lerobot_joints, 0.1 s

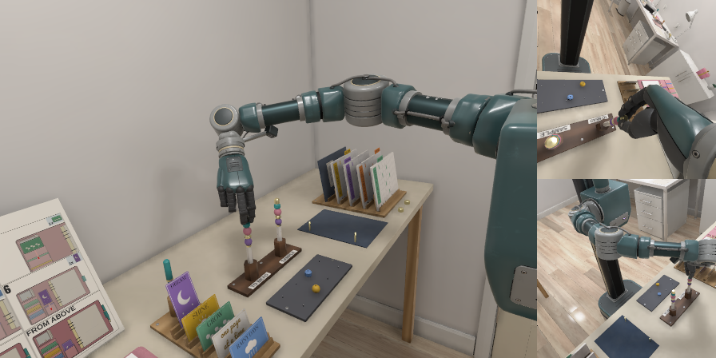R joints 99 17 -107 56 140 -91 -103, 575 -18 162, 2 -1 -100, -74 68 -2, 4, tips 16 37 125, 24 54 125, 6 58 126, -10 40 64, -21 40 57. Torso joints 611. Base. Camera 91 488 480, 60 -74 -32, -79 -61 -8
{"j1.pos": 99.5, "j2.pos": 17.4, "j3.pos": -106.9, "j4.pos": 56.0, "j5.pos": 140.3, "j6.pos": -90.9, "j7.pos": -102.7, "grip.pos": 5, "thumb_x.pos": 15.8, "thumb_y.pos": 36.6, "thumb_z.pos": 124.5, "index_x.pos": 23.8, "index_y.pos": 54.3, "index_z.pos": 125.2, "middle_x.pos": 6.1, "middle_y.pos": 57.8, "middle_z.pos": 126.4, "ring_x.pos": -9.8, "ring_y.pos": 40.4, "ring_z.pos": 63.8, "little_x.pos": -21.5, "little_y.pos": 39.6, "little_z.pos": 57.1, "t1.pos": 610.6, "forward.pos": 0.0, "left.pos": 0.0, "turn_left.pos": 0.0}

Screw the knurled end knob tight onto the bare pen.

{"j1.pos": 102.9, "j2.pos": 27.4, "j3.pos": -109.7, "j4.pos": 71.9, "j5.pos": 141.1, "j6.pos": -68.9, "j7.pos": -78.1, "grip.pos": 0, "thumb_x.pos": 15.8, "thumb_y.pos": 51.6, "thumb_z.pos": 119.5, "index_x.pos": 22.0, "index_y.pos": 48.6, "index_z.pos": 122.9, "middle_x.pos": 6.0, "middle_y.pos": 46.7, "middle_z.pos": 121.7, "ring_x.pos": -9.8, "ring_y.pos": 40.4, "ring_z.pos": 60.8, "little_x.pos": -20.5, "little_y.pos": 40.6, "little_z.pos": 55.1, "t1.pos": 610.6, "forward.pos": -0.2, "left.pos": 0.1, "turn_left.pos": 0.0}
